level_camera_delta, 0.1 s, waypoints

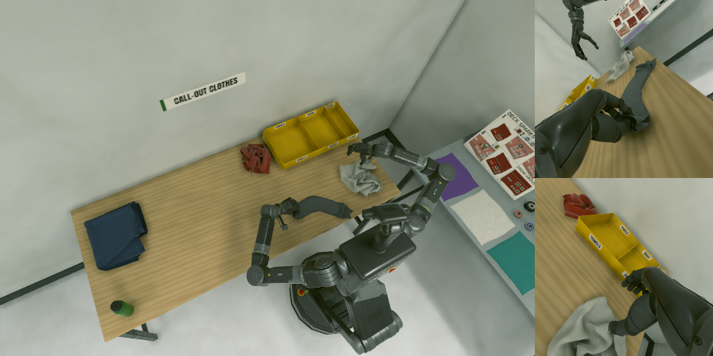R 538 1543 945, 0 100 0, -67 0 74, 70, tips 15 4 125, 21 89 126, 4 89 125, -13 90 122, -27 90 109. L 208 1671 680, 23 96 14, -82 27 -50, 0, tips 18 -49 121, 30 -56 125, 4 -55 125, -13 -49 122, -28 -51 110. Base. Camera 1736, 3 88 47, 100 -4 0

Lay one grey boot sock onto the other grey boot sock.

R500500500500499500501t500501500i500500500m500500500r500500500l499500500 L507490504498503504500t502475484i489520491m500511494r500500500l500500500 B500499500
